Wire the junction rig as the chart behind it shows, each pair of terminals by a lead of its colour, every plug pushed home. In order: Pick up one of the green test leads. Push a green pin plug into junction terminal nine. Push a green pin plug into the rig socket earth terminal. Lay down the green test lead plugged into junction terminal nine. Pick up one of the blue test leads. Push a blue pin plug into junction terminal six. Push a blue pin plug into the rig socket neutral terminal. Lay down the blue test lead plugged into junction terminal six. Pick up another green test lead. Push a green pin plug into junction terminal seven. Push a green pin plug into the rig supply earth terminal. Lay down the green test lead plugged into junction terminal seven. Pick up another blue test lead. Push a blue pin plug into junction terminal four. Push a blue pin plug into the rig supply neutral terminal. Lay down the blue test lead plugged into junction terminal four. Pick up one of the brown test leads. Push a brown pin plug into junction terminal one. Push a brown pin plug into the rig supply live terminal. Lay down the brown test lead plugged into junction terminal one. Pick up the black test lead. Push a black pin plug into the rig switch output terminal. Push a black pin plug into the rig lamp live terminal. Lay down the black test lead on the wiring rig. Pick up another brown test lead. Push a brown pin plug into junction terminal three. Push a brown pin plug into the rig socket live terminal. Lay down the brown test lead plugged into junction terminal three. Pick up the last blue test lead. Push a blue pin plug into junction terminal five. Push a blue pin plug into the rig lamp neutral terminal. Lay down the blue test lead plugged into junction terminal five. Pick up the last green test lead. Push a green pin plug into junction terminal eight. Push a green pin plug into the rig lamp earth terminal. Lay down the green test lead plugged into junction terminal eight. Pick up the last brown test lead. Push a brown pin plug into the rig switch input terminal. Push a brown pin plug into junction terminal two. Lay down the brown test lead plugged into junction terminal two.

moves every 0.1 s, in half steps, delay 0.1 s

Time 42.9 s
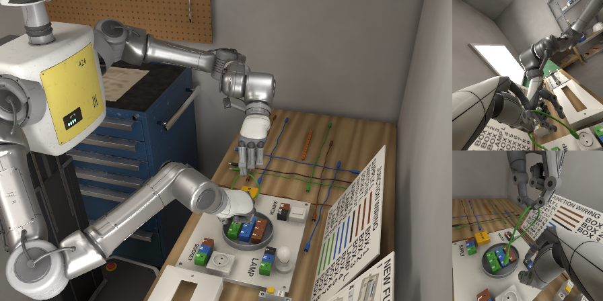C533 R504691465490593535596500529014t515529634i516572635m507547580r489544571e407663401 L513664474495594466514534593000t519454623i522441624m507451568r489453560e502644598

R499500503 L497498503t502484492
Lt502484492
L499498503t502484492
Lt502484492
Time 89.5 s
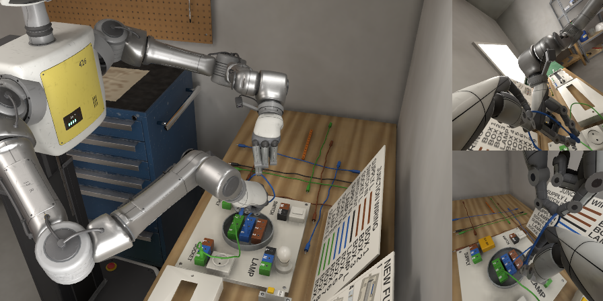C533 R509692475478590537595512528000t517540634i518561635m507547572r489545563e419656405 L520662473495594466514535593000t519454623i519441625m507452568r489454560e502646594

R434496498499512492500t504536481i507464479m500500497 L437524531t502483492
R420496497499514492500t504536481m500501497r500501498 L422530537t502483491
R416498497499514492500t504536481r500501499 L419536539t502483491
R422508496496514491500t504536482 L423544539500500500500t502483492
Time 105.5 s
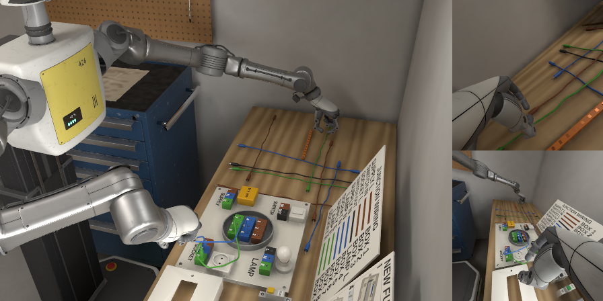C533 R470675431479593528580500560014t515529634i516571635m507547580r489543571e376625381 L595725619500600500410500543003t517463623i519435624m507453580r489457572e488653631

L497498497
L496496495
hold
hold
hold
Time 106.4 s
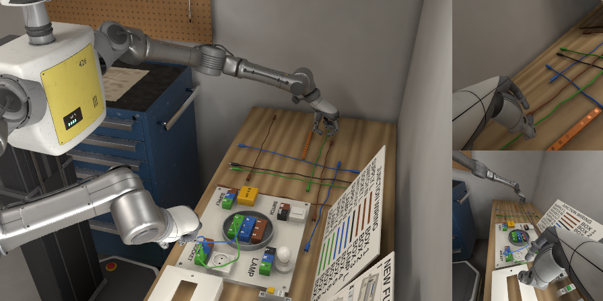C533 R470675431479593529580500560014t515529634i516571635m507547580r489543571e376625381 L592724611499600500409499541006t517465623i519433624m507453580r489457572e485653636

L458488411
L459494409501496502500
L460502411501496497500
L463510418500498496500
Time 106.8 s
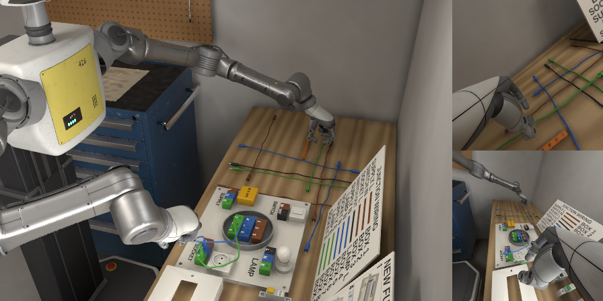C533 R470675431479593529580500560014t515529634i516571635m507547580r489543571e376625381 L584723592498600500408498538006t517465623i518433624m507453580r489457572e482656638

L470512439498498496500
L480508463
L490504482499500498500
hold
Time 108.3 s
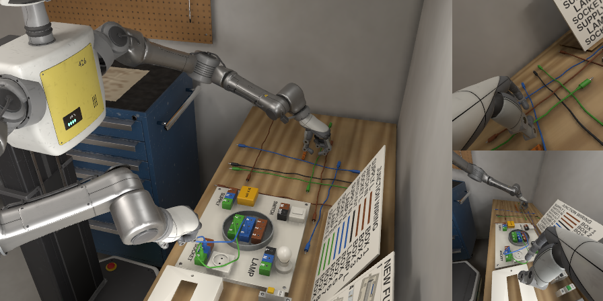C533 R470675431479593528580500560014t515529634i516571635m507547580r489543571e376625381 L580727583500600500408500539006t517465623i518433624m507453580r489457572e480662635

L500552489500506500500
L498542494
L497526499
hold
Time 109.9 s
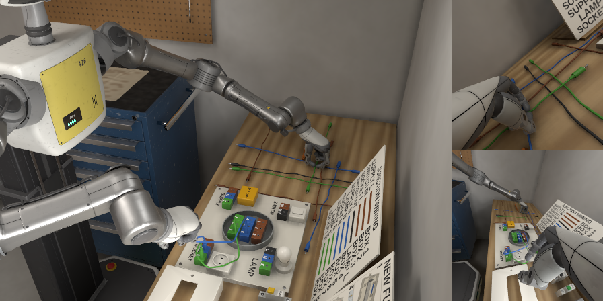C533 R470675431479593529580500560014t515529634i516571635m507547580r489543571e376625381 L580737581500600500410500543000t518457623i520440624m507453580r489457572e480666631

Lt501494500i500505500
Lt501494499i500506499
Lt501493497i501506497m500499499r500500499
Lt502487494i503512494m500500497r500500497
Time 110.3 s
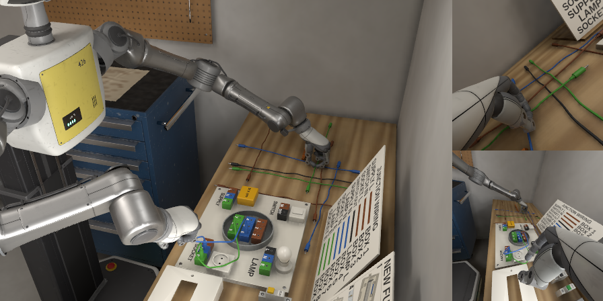C533 R469675431479593529580500560014t515529634i516571635m507547580r489543571e376625381 L580737581500600500410501543000t519455624i519441625m507453580r489457572e480666631

Lt502482491i503517491m500500496
Lt502483492r500500497
Lt502483492m500500497r500500497
Lt502484492m500500497r500500497
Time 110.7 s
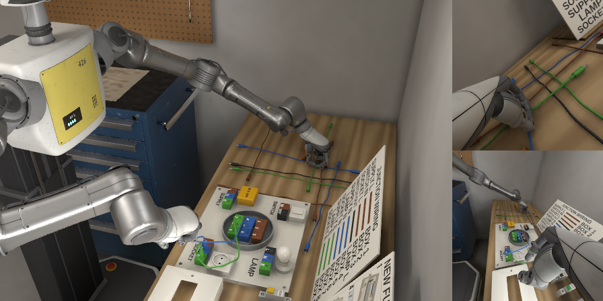C533 R470675431479593529580500560014t515529634i516571635m507547580r489543571e376625381 L580737581500600500409500543000t519453623i521441624m507453576r489457568e480666631

Lt502484492m500500497r500500497
Lt502484492m500500497r500499497
Lt502484492m500500497r500499497
Lt502484492m500500497r500499497
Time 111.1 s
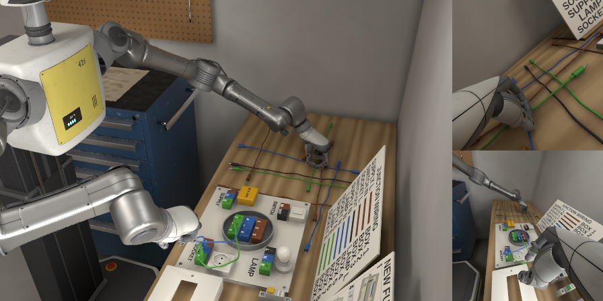C533 R470675431479593529580500560014t515529634i516571635m507547580r489543571e376625381 L580737581500600500409500543000t519453623i521441624m507453572r489456564e480666631

Lt502484492m500499497
Lt502484492r500499498
Lt502484492m500499498
Lt502484492m500499499r500498499
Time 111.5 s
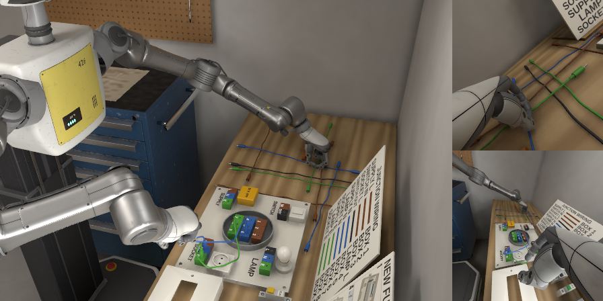C533 R470675431479593529580500560014t515529634i516571635m507547580r489543571e376625381 L580737581500600500409500543000t519453623i521441624m507452569r489455561e480666631

Lt502484492
L496500500t502484492
L496492500t502484492
L496480502t502484492
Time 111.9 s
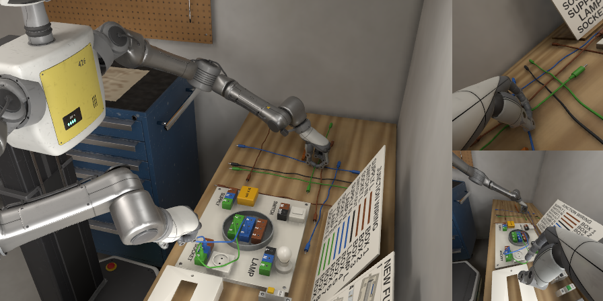C533 R470675431479593529580500560014t515529634i516571635m507547580r489543571e376625381 L580737581500600500409500543000t519453623i521442624m507451568r489453560e480666631

L498462501t502483492i501516491
L496444500500504500500t502483492
L494428496499510498500t502483492
L491412493497514497500t502483491
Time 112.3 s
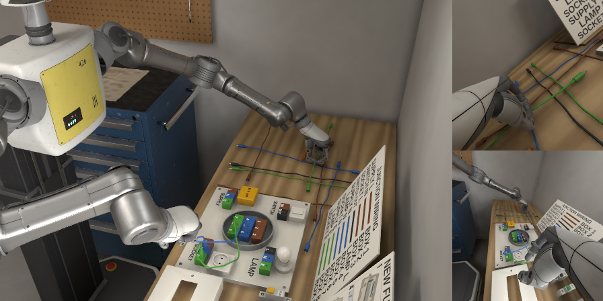C533 R470675431479593529580500560014t515529634i516571635m507547580r489543571e376625381 L579729581500600500410500544000t519453623i521442625m507451568r489453560e481661635

L489398489495518498500t502483491e510442533
L489388489495520498500t502483491e511434532
L489384489497520497500t502483492e510434528
R503500507 L486384488497520497500t502483492
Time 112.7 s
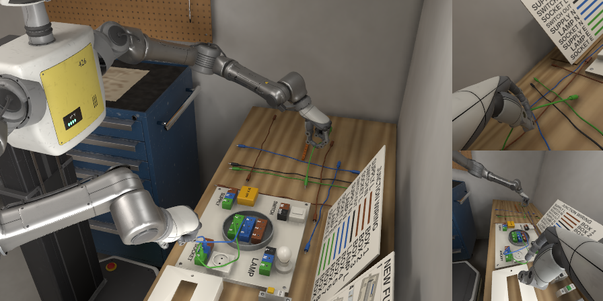C533 R470675431479593529580500560014t515529634i516571635m507547580r489543571e376625381 L578708579503600497417504555000t519453623i521442625m507451568r489453560e482649643

R517502519 L486382488494520496500t502483491
R535504535 L487384490495520498500t502483491
R551508552 L490384491495522498500t502483491
R559510562 L489384489495522498500t502483492
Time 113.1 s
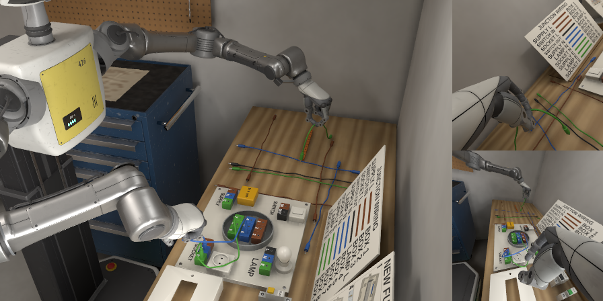C533 R475675436478593529580500560014t515529634i516571635m507547580r489543571e384629382 L575685576505600494425508566000t519453623i521442625m507451568r489453560e482637647

R565508566 L488384488495520498500t502483492
R563508567 L489382489497520497500t502483491
R563510567 L487382490496520495500t502483491
R563510567 L484384487494522496500t502483491
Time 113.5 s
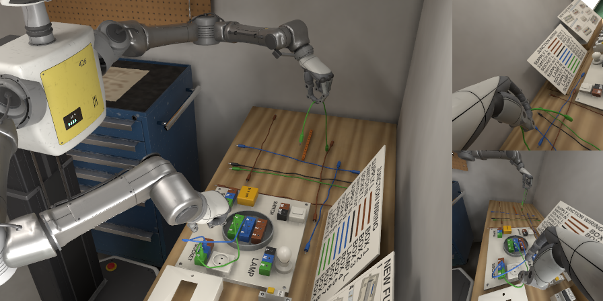C533 R489678449478593528580501560014t515529634i516571635m507547580r489543571e401635387 L574661574507599491436511576000t519453623i521442625m507451568r489453560e484627648

R563510567 L481386482495522498500t502483491
R565508566e579514542 L476388475495522498500t502483491
R564510564 L471394467494522496500t502483492
R562510565 L460402458494524496500t502483492
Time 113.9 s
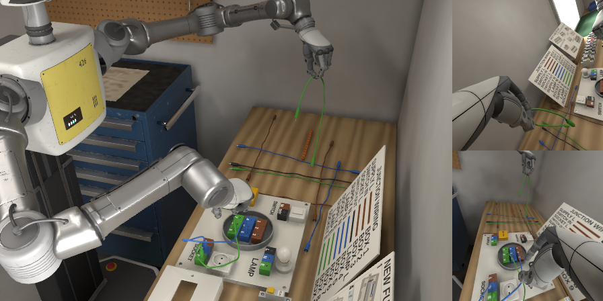C533 R503680463478593528580501560014t515529634i516571635m507547580r489543571e417639396 L570639570507599486449516585000t519453623i521442625m507451568r489453560e486618646

R562510565 L451412447495526498500t502483491
R564508564 L442426436493528499500t502483491e521478474
R564508564 L436440427493526499500t502483491
R562510565 L432454422493524499500t502483491
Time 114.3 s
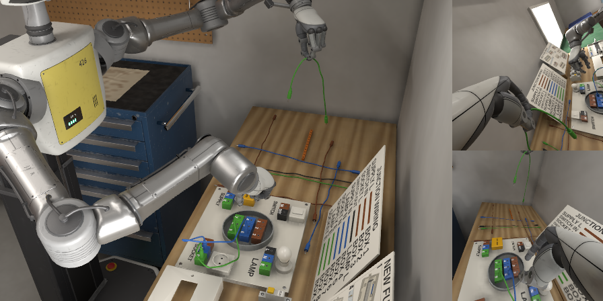C533 R516682477478593528580501560014t515529634i516571635m507547580r489543571e431641408 L560622558507598480466521592000t519453623i521442625m507451568r489453560e489614642

R560508564 L428468418493524499500t502483491
R551508552 L425480415493524499500t502483492
R537504536 L424486413494522501500t502483492
R519502520 L423490411494522501500t502483491
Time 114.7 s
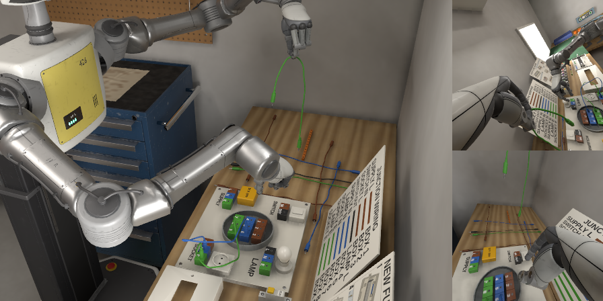C533 R529685489478593528580501560014t515529634i516571635m507547580r489543571e442642419 L546616541504597475482525595000t519453623i521442625m507451568r489453560e493615637

L423492411494522501500t502483491
L424492413494522501500t502483491e524508455
R497498497 L426492412494520501500t502483491
L427492416493520499500t502483491
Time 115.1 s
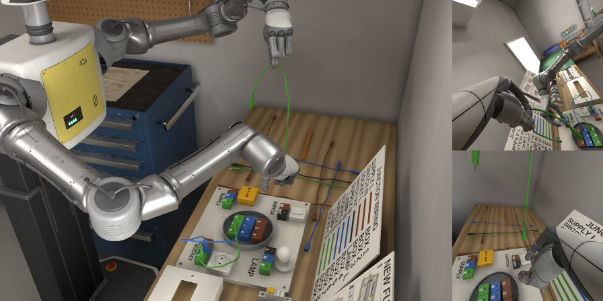C533 R530685491478593528580500560014t515529634i516571635m507547580r489543571e443641420 L530614523500596471497529596000t519453623i521442625m507451568r489453560e498616628

L432494422493520499500t502483491
L441494434494518501500t502483492
L450494445494514501500t502483492
L462494457496510500500t502483491
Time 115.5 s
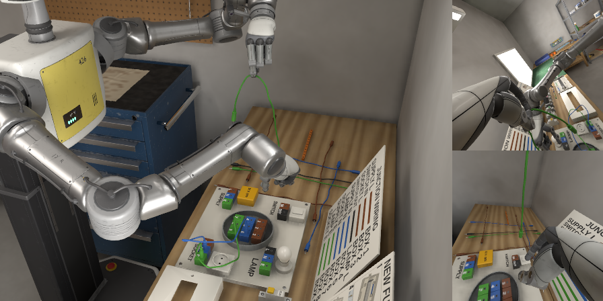C533 R531685491479593528580500560014t515529634i516571635m507547580r489543571e443641421 L517614508496595468510532594000t519453623i521442625m507451568r489453560e502618618

L476496473498506501500t502483491
L485496485498504501500t502483491
Lt502483491
L496498500t502483491
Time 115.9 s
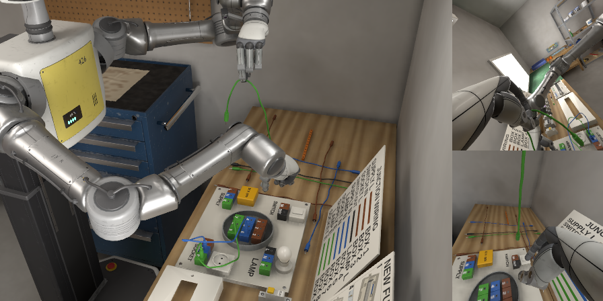C533 R530685491479593528580500560014t515529634i516571635m507547580r489543571e443641420 L513613502495594466514534593000t519453623i521442625m507451568r489453560e503619615

Lt502483492
Lt502483492
Lt502483491
Lt502483491
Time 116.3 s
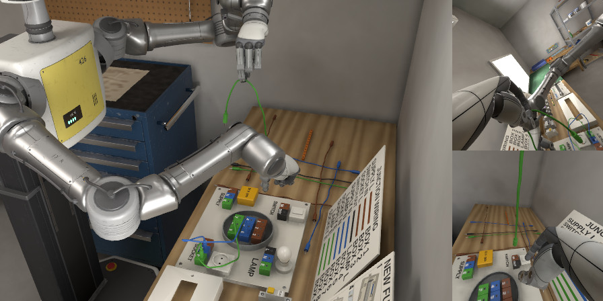C533 R530685491479593528580500560014t515529634i516571635m507547580r489543571e443641420 L513613502495594466514534593000t519453623i521442625m507451568r489453560e503619615

L497498497t502483491
R497498497 Lt502483491
L495498498t502483491
Lt502483492
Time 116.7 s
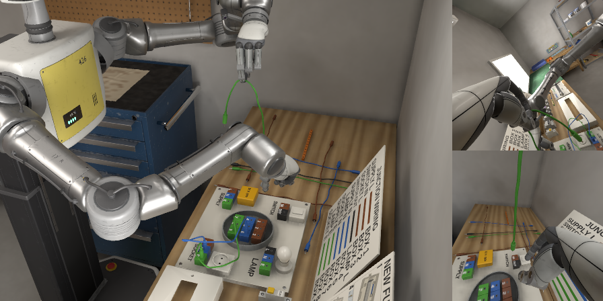C533 R530685490479593528580500560014t515529634i516571635m507547580r489543571e443641420 L513613502495594466514534593000t519453623i521442625m507451568r489453560e503619615

Lt502483492
Lt502483491
Lt502483491
Lt502483491
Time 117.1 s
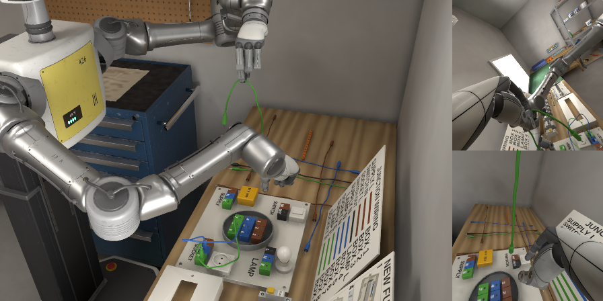C533 R530685490479593528580500560014t515529634i516571635m507547580r489543571e443641420 L513613502495594466514534593000t519453623i521442625m507451568r489453560e503619615

Lt502483491
Lt502483491
Lt502483492
Lt502483492
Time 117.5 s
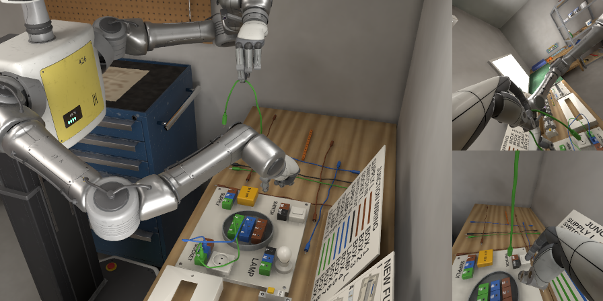C533 R530685490479593528580500560014t515529634i516571635m507547580r489543571e443641420 L513613502495594466514534593000t519453623i521442625m507451568r489453560e503619615

Lt502483491
Lt502483491
Lt502483491
Lt502483491
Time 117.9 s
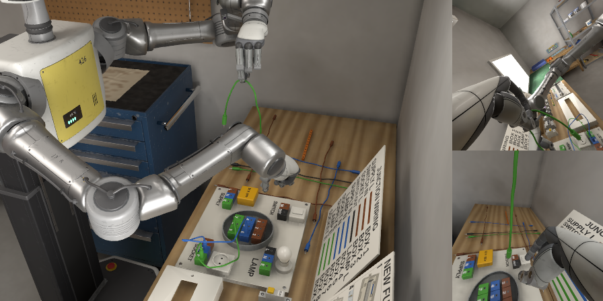C533 R530685490479593528580500560014t515529634i516571635m507547580r489543571e443641420 L513613502495594466514534593000t519453623i521442625m507451568r489453560e503619615

Lt502483491
Lt502483492
Lt502483492
Lt502483491
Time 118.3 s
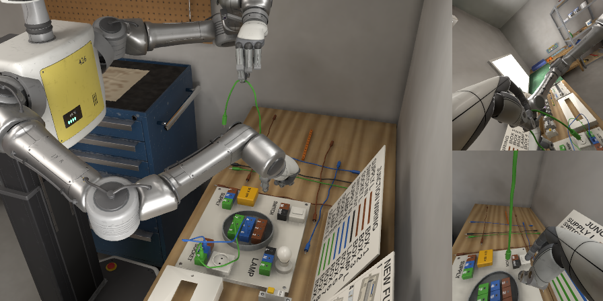C533 R530685490479593528580500560014t515529634i516571635m507547580r489543571e443641420 L513613502495594466514534593000t519453623i521442625m507451568r489453560e503619615

Lt502483491
Lt502483491
Lt502483491
Lt502483491
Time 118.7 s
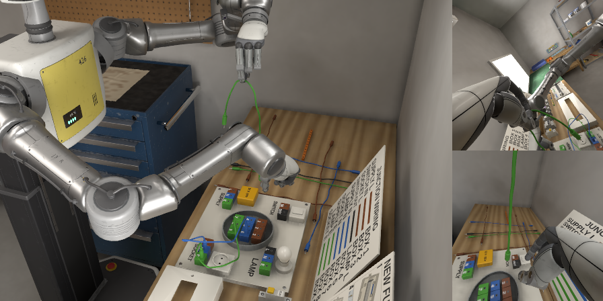C533 R530685490479593528580500560014t515529634i516571635m507547580r489543571e443641420 L513613502495594466514534593000t519453623i521442625m507451568r489453560e503619615

Lt502483492
Lt502483492
Lt502483491
Lt502483491
R496496502t500499500i500501500 Lt502483491
R489492509502500499500t499496500i500505500 Lt502483491
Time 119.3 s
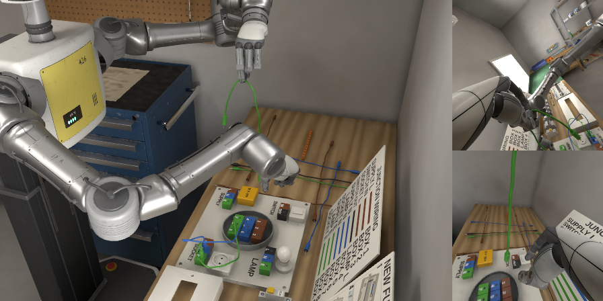C533 R530685490479593528580500560014t515529634i516571635m507547580r489543571e443641420 L513613502495594466514534593000t519453623i521442625m507451568r489453560e503619615

R478486520506500498500 Lt502483491
R470486532506502498500 Lt502483492
R466488538506502498500t500498500 Lt502483492
R470492532504500498500 Lt502483491
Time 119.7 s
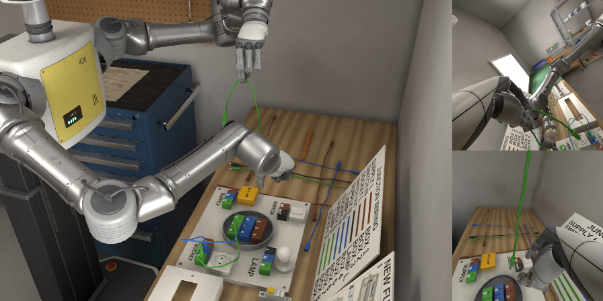C533 R527683495480593531581497559020t514526634i516576635m507547580r489543571e441643419 L513613502495594466514534593000t519453623i521442625m507451568r489453560e503619615

R481496521 Lt502483491
R489498511 Lt502483491
Lt502483491
Lt502483491
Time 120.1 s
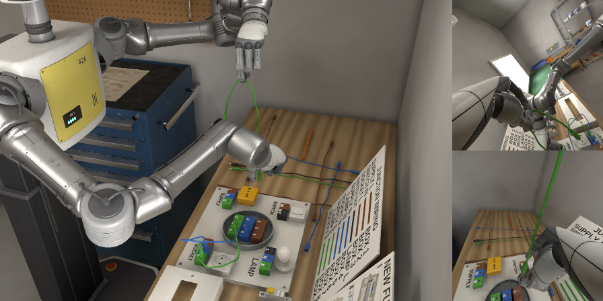C533 R523682499480593532581496559021t514525634i516576635m507547580r489543571e440644418 L513613502495594466514534593000t519453623i521442625m507451568r489453560e503619615

Lt502483492
Rt501502500i500499500 Lt502483492
R494498496t501506500i500495500 Lt502483491
R493498494 Lt502483491
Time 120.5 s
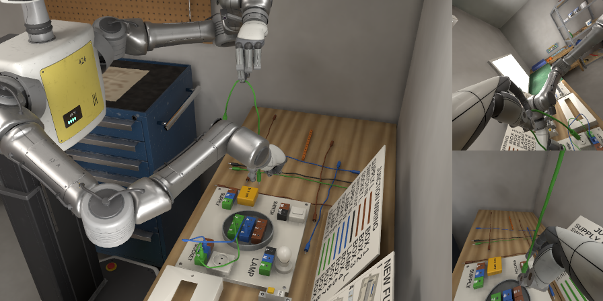C533 R523682499480593532580496559018t515527634i516575635m507547580r489543571e440644418 L513613502495594466514534593000t519453623i521442625m507451568r489453560e503619615

R493498494t501505500i500495500 Lt502483491
Rt501504500i500495500 Lt502483491
Rt501504500i500495500 Lt502483491
Rt500504500i500495500 Lt502483492
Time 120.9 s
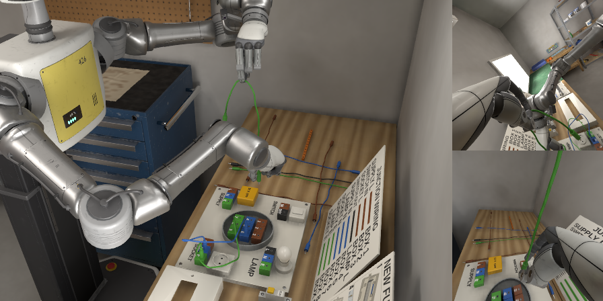C533 R523682498480593532580496559008t516533634i517568636m507547580r489543571e439644418 L513613502495594466514534593000t519453623i521442625m507451568r489453560e503619615

Rt501504500i501495500 Lt502483492
Rt501504500i501495500 Lt502483491
Rt501504500i501494500 Lt502483491
Rt501504500i500494500 Lt502483491
